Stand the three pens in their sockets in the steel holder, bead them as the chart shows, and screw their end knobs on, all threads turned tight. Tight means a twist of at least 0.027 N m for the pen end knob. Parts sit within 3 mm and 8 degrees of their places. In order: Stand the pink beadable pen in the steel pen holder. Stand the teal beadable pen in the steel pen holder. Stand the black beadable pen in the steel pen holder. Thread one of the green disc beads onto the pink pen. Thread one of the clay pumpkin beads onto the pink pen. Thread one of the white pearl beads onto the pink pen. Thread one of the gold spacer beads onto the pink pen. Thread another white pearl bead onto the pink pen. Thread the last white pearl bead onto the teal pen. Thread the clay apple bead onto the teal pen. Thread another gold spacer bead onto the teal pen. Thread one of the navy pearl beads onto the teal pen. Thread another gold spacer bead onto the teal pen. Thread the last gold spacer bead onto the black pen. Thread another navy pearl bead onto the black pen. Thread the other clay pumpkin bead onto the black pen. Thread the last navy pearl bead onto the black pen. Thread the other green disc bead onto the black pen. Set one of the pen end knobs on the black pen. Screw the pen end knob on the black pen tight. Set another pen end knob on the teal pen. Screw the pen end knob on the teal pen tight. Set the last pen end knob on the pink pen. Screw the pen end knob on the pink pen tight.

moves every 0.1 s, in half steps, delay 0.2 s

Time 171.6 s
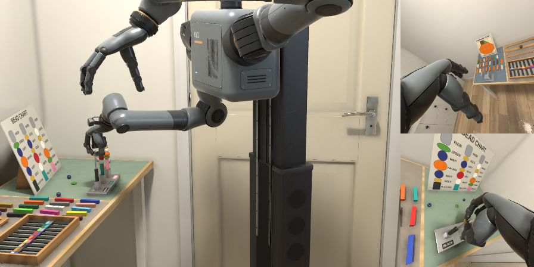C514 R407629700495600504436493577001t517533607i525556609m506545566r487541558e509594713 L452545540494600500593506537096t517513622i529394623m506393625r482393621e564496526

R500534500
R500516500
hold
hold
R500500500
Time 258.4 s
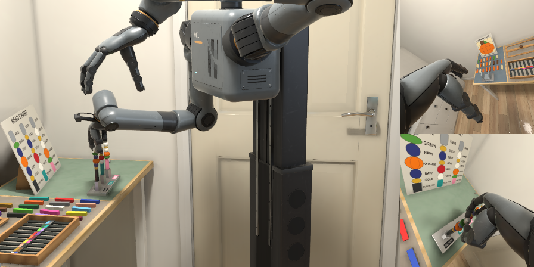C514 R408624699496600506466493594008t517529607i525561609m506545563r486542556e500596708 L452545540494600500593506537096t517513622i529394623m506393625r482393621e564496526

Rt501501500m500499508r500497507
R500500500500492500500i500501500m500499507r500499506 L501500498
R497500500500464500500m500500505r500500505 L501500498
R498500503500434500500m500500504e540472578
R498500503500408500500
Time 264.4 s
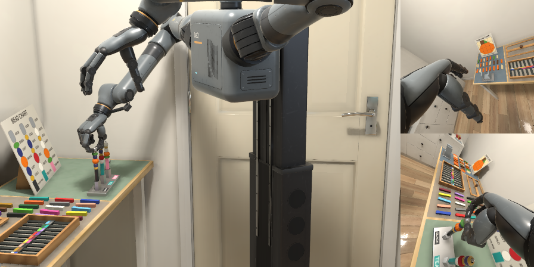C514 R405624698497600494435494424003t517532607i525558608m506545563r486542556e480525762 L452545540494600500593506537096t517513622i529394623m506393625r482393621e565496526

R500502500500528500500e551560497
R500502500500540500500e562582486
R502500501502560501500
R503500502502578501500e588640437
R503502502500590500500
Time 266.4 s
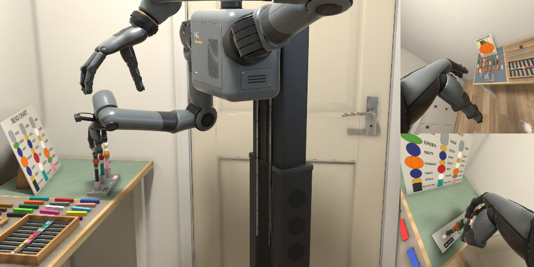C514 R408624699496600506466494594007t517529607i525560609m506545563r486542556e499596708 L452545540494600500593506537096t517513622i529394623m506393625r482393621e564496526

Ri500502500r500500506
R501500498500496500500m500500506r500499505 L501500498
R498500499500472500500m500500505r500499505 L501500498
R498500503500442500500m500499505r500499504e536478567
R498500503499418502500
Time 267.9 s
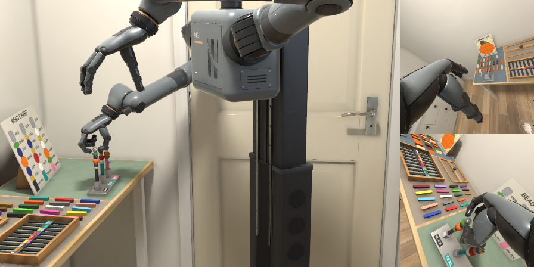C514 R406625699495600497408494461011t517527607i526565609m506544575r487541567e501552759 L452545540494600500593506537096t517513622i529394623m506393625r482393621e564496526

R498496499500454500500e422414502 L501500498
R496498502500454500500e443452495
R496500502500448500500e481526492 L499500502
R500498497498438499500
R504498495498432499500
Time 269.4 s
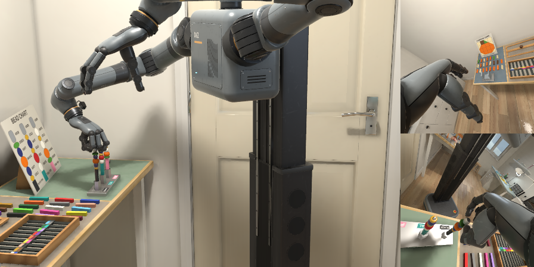C514 R407625697505600498588495453011t517527607i526565609m506544575r487541567e455553744 L452545540494600500593506537096t517513622i529394623m506393625r482393621e565496526

R500500500501498498500
R500500500
hold
R499500502
Rt501502500i500498500
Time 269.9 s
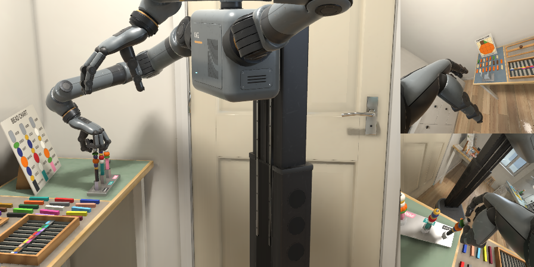C514 R407625697506600500596494471011t517527607i526565609m506544575r487541567e452554741 L452545540494600500593506537096t517513622i529394623m506393625r482393621e564496526

Rt501505500i500495500 L501500498
hold
Rt500503500i500495500
Rt500502500i500495500
Rt500499499i500498499
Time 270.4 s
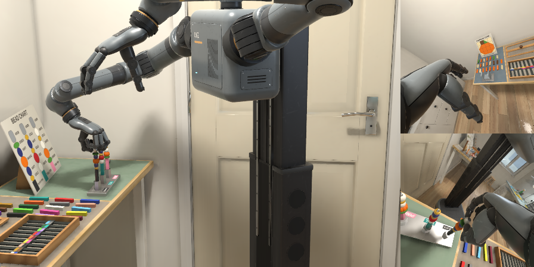C514 R407625697506600500595494471005t518531607i525561609m506544575r487541567e452554741 L452545540494600500593506537096t517513622i529394623m506393625r482393621e564496526

Rt501503498i500496497m500500497r500500497
R500500500t501507496i499493495
R500500500500502500500m500500497r500500497
R498500499500528500500t501509497i499492497m500500497r500500497
R498500499500560500500m500500497r500500497e524486527
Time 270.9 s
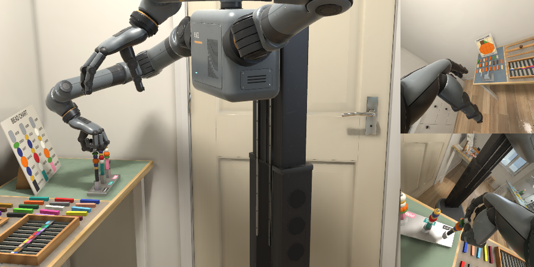C514 R407625697506600500595494471004t517531607i525558608m506544573r487541565e452554741 L452545540494600500593506537096t517513622i529394623m506393625r482393621e564496526

R498500503500586500500m500500497r500500497
R496498505500602500500m500500497r500500497 L500498503
R499500504500612500500
R499500504499614502500m500500497r500501497
R498498503499612502500e578440549
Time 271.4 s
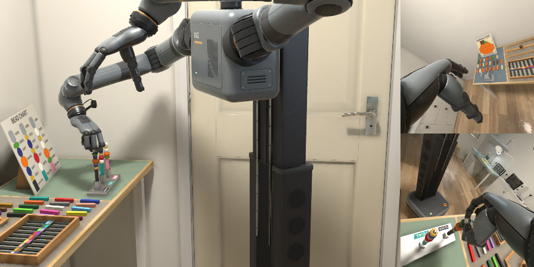C514 R406625697505600497553495415002t516532607i525558608m506544568r487541560e461550750 L452545540494600500593506537096t517513622i529394623m506393625r482393621e564496526

R498500503499608502500m500500497 L502500497
R499500502499580502500m500501498r500501499
R501498498499548502500e514448511
R500500500499534502500
R499502502499530502500
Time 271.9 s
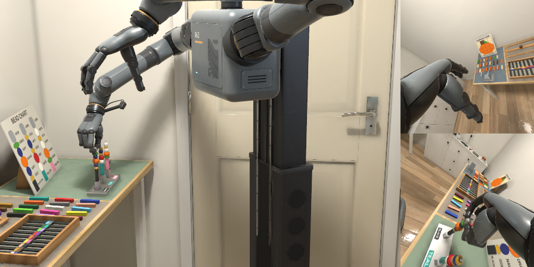C514 R405625698500600494466495406003t516532607i525558609m506545564r487542557e478535761 L453545540494600500593506537096t517513622i529394623m506393625r482393621e564496526

R500502503500530500500
R502500501502528501500e490460497
R504500498500528500500
R504500498498532499500e564564515 L499500502
R500500503499540502500
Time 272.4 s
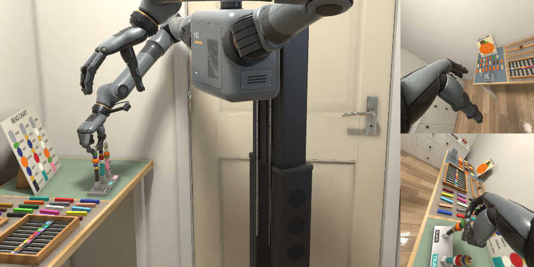C514 R405625698497600495441494419003t516532607i525558609m506545564r486542557e477523761 L453545540494600500593506537096t517513622i529394623m506393625r482393621e565496526

R499500507500550503500
R501498506502554501500
R500498503502556501500
R500500500502572501500
R501502498500588500500 L500500497
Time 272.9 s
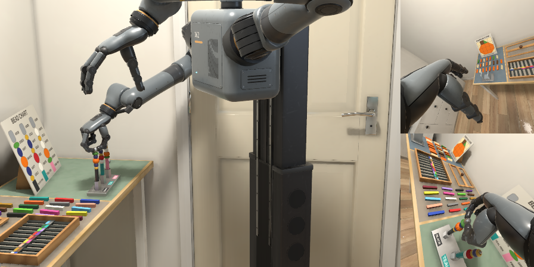C514 R406625699495600495413494452003t516532607i525558609m506545564r486542557e500550760 L452545541494600500593506537096t517513622i529394623m506393625r482393621e564496526

R503500500500600500500
R506500499503608500500t504509497e512610372
R505500497503600500500
R502500494503584500500
R501500496501554498500
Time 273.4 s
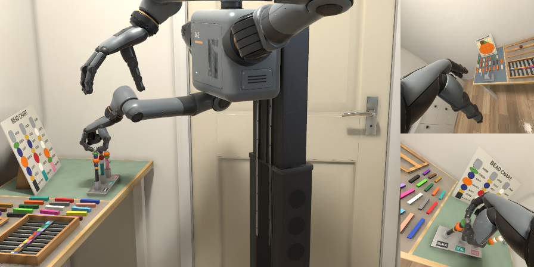C514 R407625700493600500408493538003t516532607i525558609m506545564r486542557e515584732 L453545540494600500593506537096t517513622i529394623m506393625r482393621e564496526

hold
R502500501501504498500
hold
L499500502
hold
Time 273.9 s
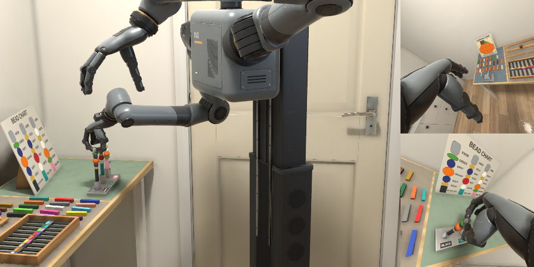C514 R407625699494600503425493566003t516532607i525558609m506545564r486542557e511592718 L452545540494600500593506537096t517513622i529394623m506393625r482393621e564496526

R498500499500510500500
R500500500500526500500
R501500498500524500500
hold
L503500500
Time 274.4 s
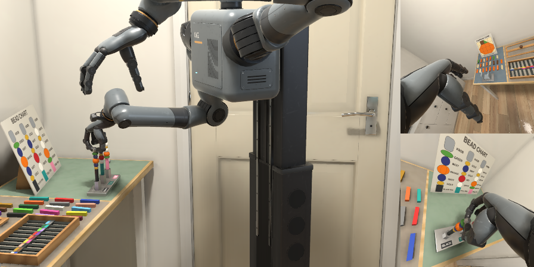C514 R407625699494600503433493574002t516532607i525558609m506545564r486542557e509594715 L452545540494600500593506537096t517513622i529394623m506393625r482393621e564496526

R501500498
Re495498506
R500500500500512500500
R500500500500526500500
R501500498500522500500
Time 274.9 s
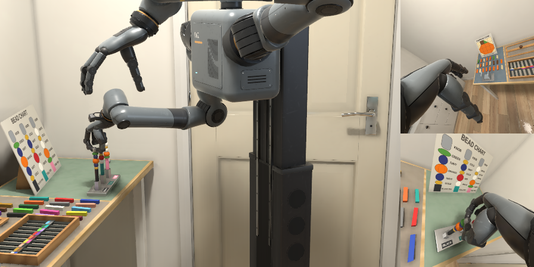C514 R407625699494600504436493576002t516532607i525558609m506545564r486542557e508594714 L453545540494600500593506537096t517513622i529394623m506393625r482393621e565496526

R501500498501510498500
R500500500
hold
hold
hold
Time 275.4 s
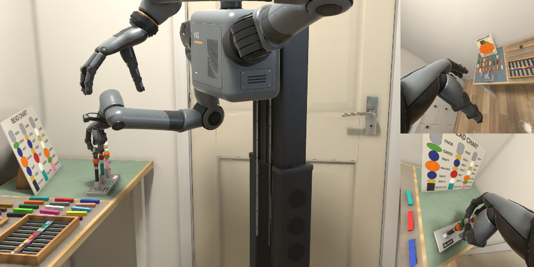C514 R407625699495600505446493584002t516533607i525558609m506545564r486542557e506596709 L452545540494600500593506537096t517513622i529394623m506393625r482393621e565496526

hold
R500500503
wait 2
R500500500500516500500t505508496i499492495e484500500 L499500502
R500500500500530500500e471502498
R500500500500522500500
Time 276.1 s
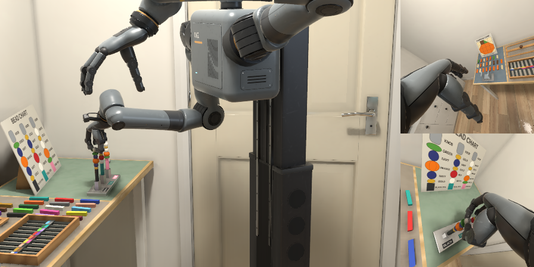C514 R407625699495600505445493584002t516533607i525558609m506545564r486542557e506596709 L452545540494600500593506537096t517513622i529394623m506393625r482393621e565496526

hold
R500500500
hold
R500500500500502500500 L500498500
R500500500500516500500
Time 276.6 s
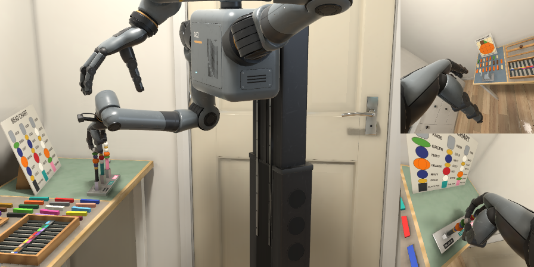C514 R407625699496600506458493590002t516533607i525557608m506545564r486542557e502596709 L452545540494600500593506537096t517513622i529394623m506393625r482393621e564496526

R502500501500528500500
R501502498500520500500 L501500498
hold
hold
hold
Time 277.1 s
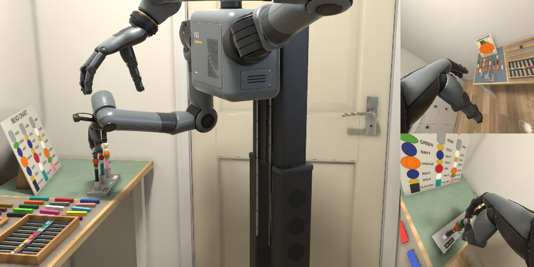C514 R408625699496600506469493595002t516532607i525557608m506545564r486542557e499597704 L452545540494600500593506537096t517513622i529394623m506393625r482393621e564496526

R502502501
Rt504505498i499495498
Rt501502499i500498499
Rt499500500i500501500
Rt499499500
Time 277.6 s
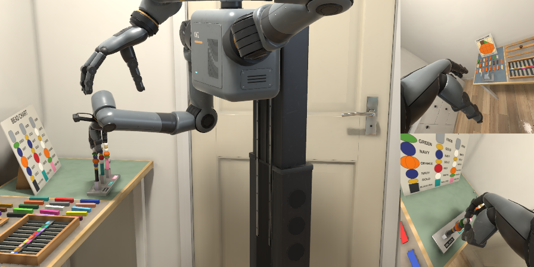C514 R408625699496600506470493595003t516532607i525557608m506545564r486542557e500597704 L453545540494600500593506537096t517513622i529394623m506393625r482393621e565496527

Rt500498500i500502500
Rt500497500i500503500
Rt500495500i500505500
Rt500496500m500500501
Rt501499500m500499505r500499505
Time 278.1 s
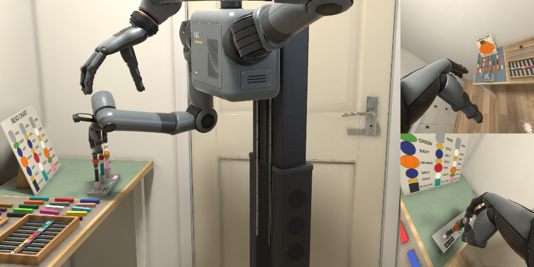C514 R408625699496600506470493595006t515530607i525560608m506545564r486542557e500597704 L452545540494600500593506537096t517513622i529394623m506393625r482393621e565496527

Ri500502501m500498507r500498506
R500500503t501501501m500499508r500498507 L499500502
Rt501500501m500500506r500499505
R502500501500502500500r500500504
Rt501500500m500500502
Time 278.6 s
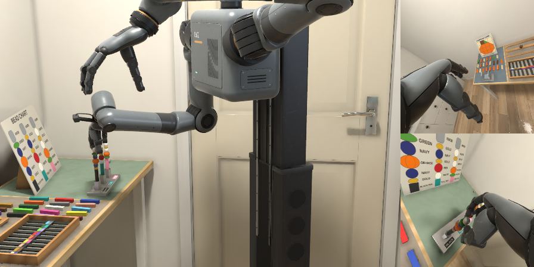C514 R408625699496600506470493595010t516528607i526564609m506543571r487540563e500597704 L452545540494600500593506537096t517513622i529394623m506393625r482393621e564496526

hold
Rm500500501
hold
R498498499
hold
R501500498
hold
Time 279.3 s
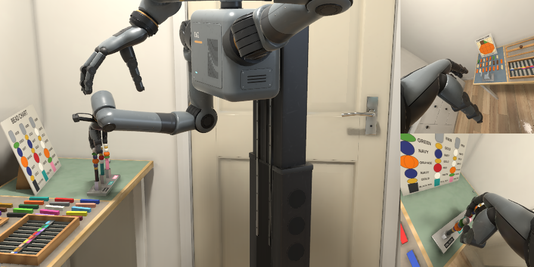C514 R408625699496600506471493596010t517527608i526565609m506544575r487540567e499597704 L452545540494600500593506537096t517513622i529394623m506393625r482393621e564496526

R501500498 L501500498
hold
R499486502
R498464503e488500508
R499454524500498500500t500498500i500502500
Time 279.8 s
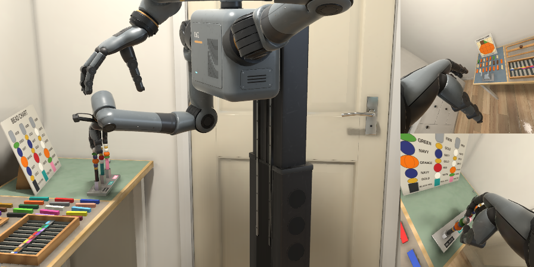C514 R408624699496600506471493596010t517527608i526565609m506544575r487540567e500597704 L452545540494600500593506537096t517513622i529394623m506393625r482393621e565496526

R498462560500496500500
R497478587i500502500 L500498503
R494490597500496500500 L499498504
R494500597500496500500e518486545
R495506596500496500500e521484545
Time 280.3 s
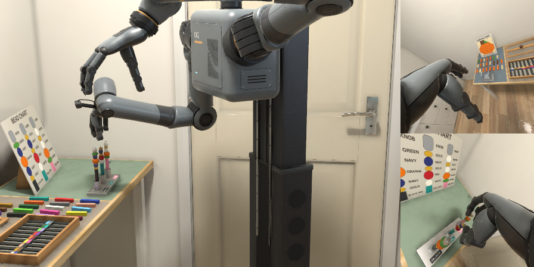C514 R407615713496600506469493595013t517526608i526567609m506544575r487540567e499596710 L452545540494600500593506537096t517513622i529394623m506393625r482393621e565496526

R495510596502496501500e520484539 L501500498
R495512593502494501500e518484535
R497516594500494500500e517484534
R497522594500496500500e515484532 L500500500
R495526593502496501500e513484528
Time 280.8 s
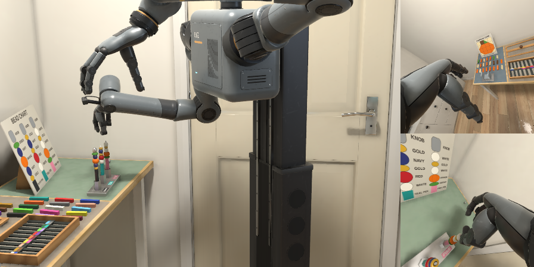C514 R406618740496600505464494593013t517526608i526567609m506544575r487540567e504592721 L452545540494600500593506537096t517513622i529394623m506393625r482393621e564496526

R495532590502494501500e510484526
R496538589502494501500e506484525
R497544584502496501500e501486521
R496550582500496500500e495488519
R496558579499494502500e492490517
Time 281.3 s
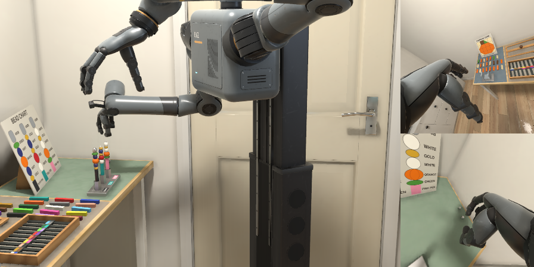C514 R405626763496600505460494592013t517526608i526567609m506544575r487540567e507587729 L452545540494600500593506537096t517513622i529394623m506393625r482393621e564496526

R496564573e487494513
R498568567502496501500e480496509
R497564559e477496507
R497558546502498501500
R498546532502498501500
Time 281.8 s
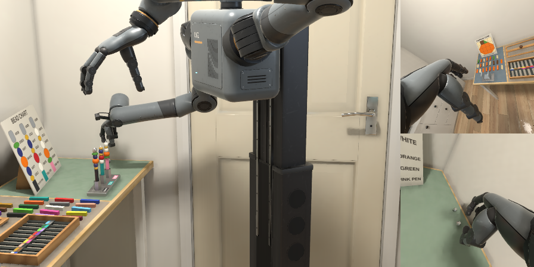C514 R404643786496600505456494590013t517525608i526567609m506544575r487540567e503585734 L452545540494600500593506537096t517513622i529394623m506393625r482393621e564496526

R499532520
R500518510
R500506503
hold
hold
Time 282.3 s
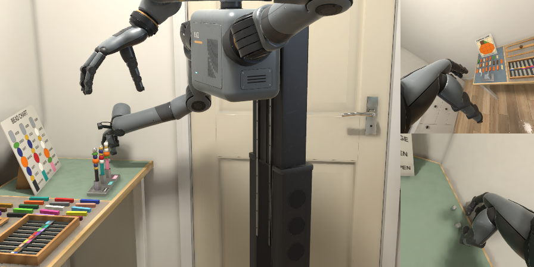C514 R403652793496600505455494589013t517525608i526567609m506544575r487540567e498584734 L452545540494600500593506537096t517513622i529394623m506393625r482393621e564496526

hold
R497516500
R494530498
R494536498
R494534498
R498526499
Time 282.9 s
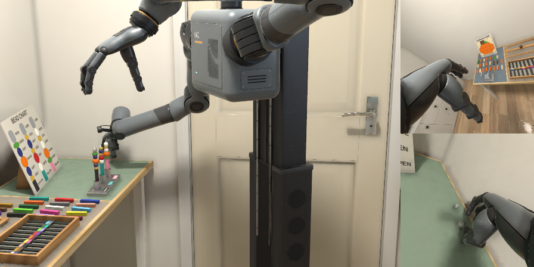C514 R402657793496600505455493589013t517525608i526567609m506544575r487540567e496585733 L452545540494600500593506537096t517513622i529394623m506393625r482393621e564496526

R498518499
R500512500
R502508501
hold
L499500502
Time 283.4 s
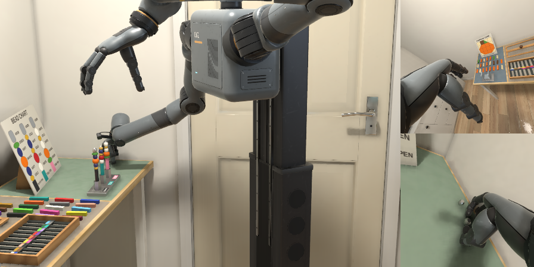C514 R402662793496600505455493589013t517525608i526567609m506544575r487540567e492586731 L452545540494600500593506537096t517513622i529394623m506393625r482393621e564496526

Rt500503500i500497500
Rt500505500i500495500
hold
Ri500495500
Ri500495500
Rt500501500i500495500
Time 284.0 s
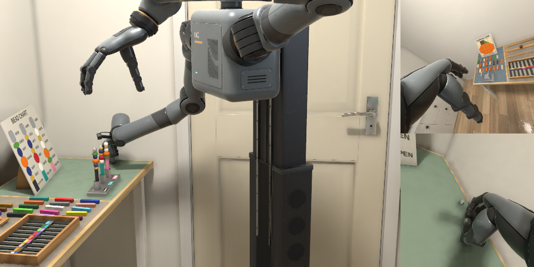C514 R402662793496600505455493589008t517529607i525563609m506544575r487540567e492586731 L452545540494600500593506537096t517513622i529394623m506393625r482393621e564496526

Rt500500501i500499500
Rt500500499i500499499
Rt500502499i500497498m500500497r500500497
Rt501503498i500495497
R498500499t500505499i499494498m500500497r500500497 L501500498
Rm500500497r500500497
Rm500500497r500500497
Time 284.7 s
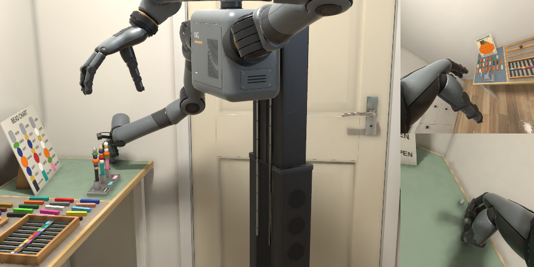C514 R402663793496600505455493589004t517530607i525558608m506544573r487541564e492586731 L452545540494600500593506537096t517513622i529394623m506393625r482393621e564496526

Rt501505499m500500497r500500497
Rm500500497r500500497
hold
Rm500500497r500501497
R502502501
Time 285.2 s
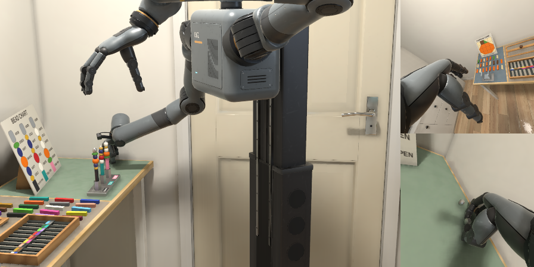C514 R402662793496600505455493589003t517531607i525558609m506544568r487541560e492586731 L452545540494600500593506537096t517513622i529394623m506393625r482393621e565496526

Rm500500497
Rm500501498r500501499
hold
hold
R502490504 L499500502
R502476501
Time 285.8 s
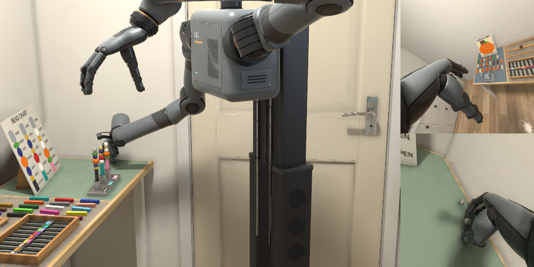C514 R402662793496600505455493589004t517531607i525558609m506545564r487542557e492586731 L452545540494600500593506537096t517513622i529394623m506393625r482393621e565496526

R500454490500498500500
R501440476500496500500
R504428457500496500500e545494510
R506422441500496500500
R506422428500494500500
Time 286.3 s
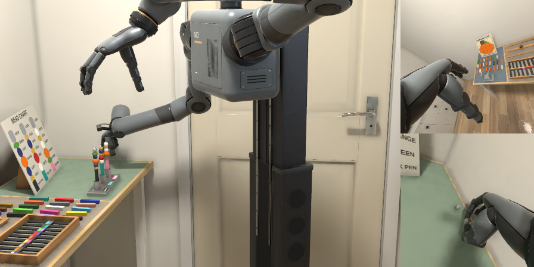C514 R402654791495600505454493588004t517531607i525558609m506545564r486542557e497585733 L452545540494600500593506537096t517513622i529394623m506393625r482393621e564496526

R506428425498494499500
R507436421498494499500
R507442414498492499500
R508448409500492497500e522500492
R508454407501494498500e516502490
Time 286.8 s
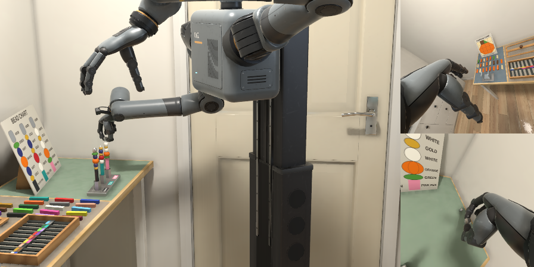C514 R404632769495600505449493586004t517531607i525558609m506545564r486542557e509585732 L452545540494600500593506537096t517513622i529394623m506393625r482393621e564496526

R509464405498494499500e512508484
R509470402498492499500e508510481
R510476401e505512478
R510484401498494499500e500514477
R509492402498494499500e496514476
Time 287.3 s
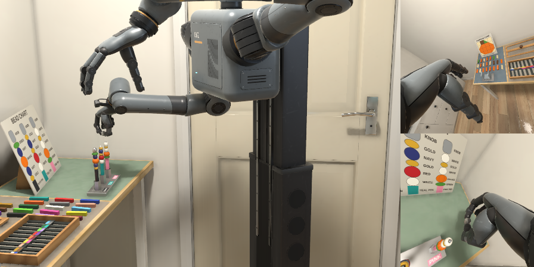C514 R407621743495600505443493582004t517531607i525558609m506545564r486542557e513587728 L452545540494600500593506537096t517513622i529394623m506393625r482393621e564496526

R507496411500496500500e493512477
R506498431
R503500454498498499500
R502500478
hold
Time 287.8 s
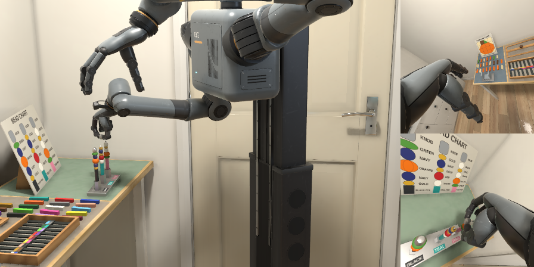C514 R409619720494600505441493580004t517531607i525558609m506545564r486542557e513590722 L452545540494600500593506537096t517513622i529394623m506393625r482393621e564496526

R500500500 L500498503
hold
L500500500
R500500497 L501500498
R499504494 L501500498
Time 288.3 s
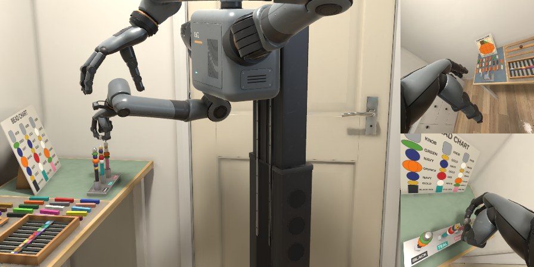C514 R410619719495600504440493580004t517531607i525558609m506545564r486542557e513591721 L452545540494600500593506537096t517513622i529394623m506393625r482393621e564496526

R499512489
R497516488
R497518490
R500516497
R500512503
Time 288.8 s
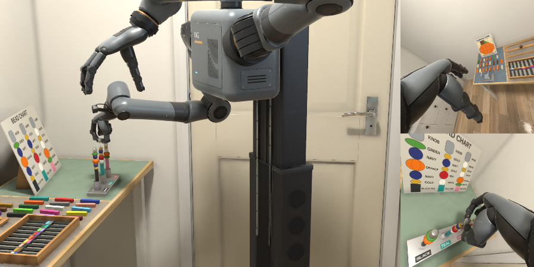C514 R409621716495600504440493580004t517531607i525558609m506545564r486542557e512591720 L452545540494600500593506537096t517513622i529394623m506393625r482393621e565496526

R499508504t502505498m500500499r500501500
hold
R500502500
R500502500
hold
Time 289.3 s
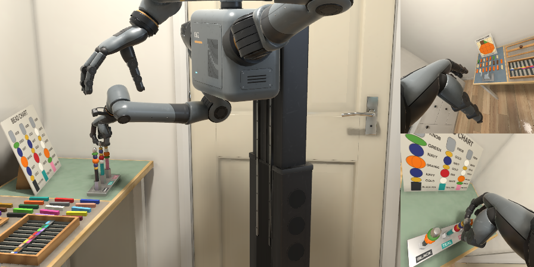C514 R409624717495600504440493580004t517531607i525558609m506545563r486543557e513591719 L452545540494600500593506537096t517513622i529394623m506393625r482393621e565496526

hold
R501500498500528500500
R501500498500558500500e455528447
R500500497500568500500
R501500496501564498500t501504499
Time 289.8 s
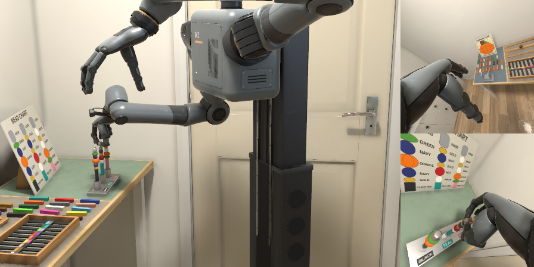C514 R409624717495600505453494588004t517531607i525558609m506545563r486543557e511593717 L453545540494600500593506537096t517513622i529394623m506393625r482393621e564496526

R501500496501540498500t501501499i500499499
Rt500499500i500501500
R503500502t500499500 L502498504
Rt500498500i500502500
Rt500497500i500502500
